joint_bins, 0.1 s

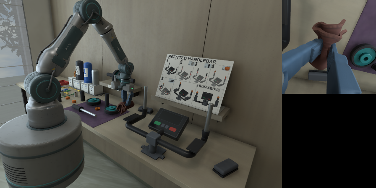R joints 29 30 116 0 35 -6, 450 -232 140, -1 1 -100, 39 92 0, 14. Torso joints 283. Base. Camera -540 -624 579, 91 26 -32, 29 -96 4

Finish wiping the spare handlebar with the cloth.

126 139 116 128 128 130 0 128 128 128 128
